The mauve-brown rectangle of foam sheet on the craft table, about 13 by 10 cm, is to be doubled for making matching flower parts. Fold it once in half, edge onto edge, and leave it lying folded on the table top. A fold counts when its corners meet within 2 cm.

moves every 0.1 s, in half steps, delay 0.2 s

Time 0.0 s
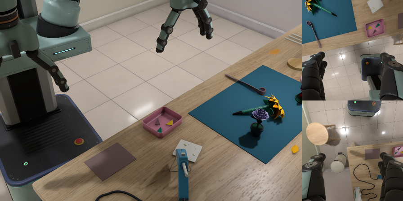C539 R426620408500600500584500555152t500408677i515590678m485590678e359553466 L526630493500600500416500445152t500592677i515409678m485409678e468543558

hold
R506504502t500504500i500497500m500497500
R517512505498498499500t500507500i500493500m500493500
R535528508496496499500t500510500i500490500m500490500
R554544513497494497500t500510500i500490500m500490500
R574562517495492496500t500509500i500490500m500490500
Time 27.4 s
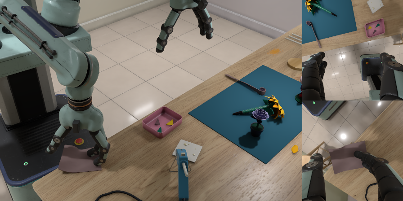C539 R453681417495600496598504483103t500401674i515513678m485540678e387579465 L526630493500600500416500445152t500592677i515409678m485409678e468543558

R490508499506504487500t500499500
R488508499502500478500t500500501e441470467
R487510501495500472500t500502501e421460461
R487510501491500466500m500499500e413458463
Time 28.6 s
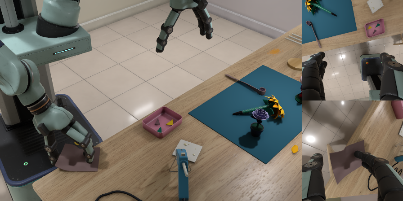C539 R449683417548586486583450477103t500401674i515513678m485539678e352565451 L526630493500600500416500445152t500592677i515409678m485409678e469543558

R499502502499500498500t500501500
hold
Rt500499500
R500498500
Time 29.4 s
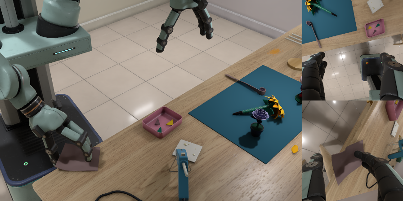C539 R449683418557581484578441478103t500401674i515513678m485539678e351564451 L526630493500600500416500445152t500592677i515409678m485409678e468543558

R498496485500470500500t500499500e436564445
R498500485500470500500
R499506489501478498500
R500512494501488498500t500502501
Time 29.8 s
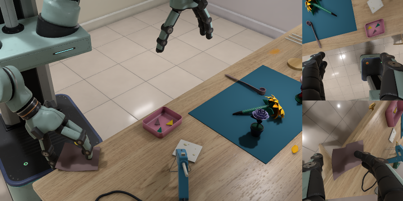C539 R448681416558581493581442491102t500401674i515513678m485539678e339573442 L526630493500600500416500445152t500592677i515409678m485409678e468543558

R501514498501494498500
R500512500
R497506503500500500500t500500499
R494502507t500499499
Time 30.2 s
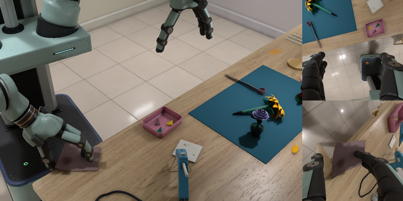C539 R448683415559581500581441500101t500402675i515513678m485539678e335581437 L526630493500600500416500445152t500592677i515409678m485409678e468543558

R494502507
R495502505t500498499
Rt500499500
hold
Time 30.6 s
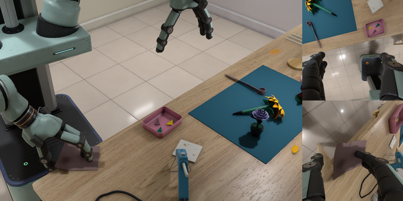C539 R447684416559581500581441500102t500402674i515514678m485539678e334581437 L526630493500600500416500445152t500592677i515409678m485409678e468543558

R499500502
Rt500501500
Rt500504501
Rt500497497
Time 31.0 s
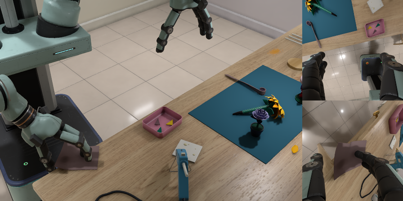C539 R447684416559581500581441500104t500401674i515515678m485539678e334581437 L526630493500600500416500445152t500592677i515409678m485409678e468543558

Rt500512504
Rt500516506
Rt500518506
Rt500514503
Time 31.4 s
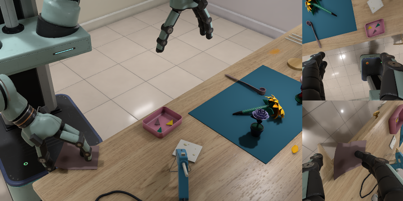C539 R447684416559581500581441500101t500403674i515515678m485539678e334580437 L526630493500600500416500445152t500592677i515409678m485409678e468543558

Rt500511502
Rt500511501
Rt500511500
Rt500510500
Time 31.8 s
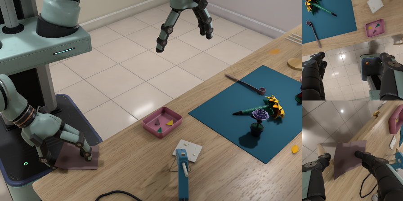C539 R447684416559581500581441500080t500424680i515515678m485539678e334580437 L526630493500600500416500445152t500592677i515409678m485409678e468543558

Rt500510499
Rt500510499
Rt500510498
Rt500510498
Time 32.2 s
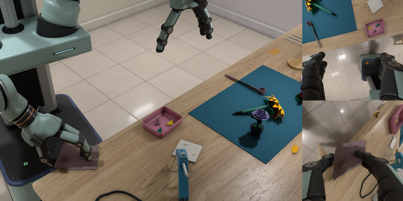C539 R447684416559581500581441500067t500437681i515515678m485539678e334580437 L526630493500600500416500445152t500592677i515409678m485409678e468543558

R500500500499500502500t500509497
R502500501500500506500t500507498
R502500501499500510500
R502500501501500513500t500503499
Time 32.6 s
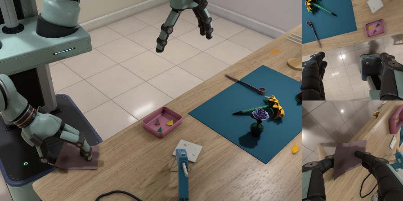C539 R447684416559581500581441500054t500450678i515515678m485539678e334580438 L526630493500600500416500445152t500592677i515409678m485409678e468543558

R504498499501500519500t500503499
R506496500501500527500t500503499
R508496500499500535500t500502499i500497500
R508496500499500541500t500500499i500496500
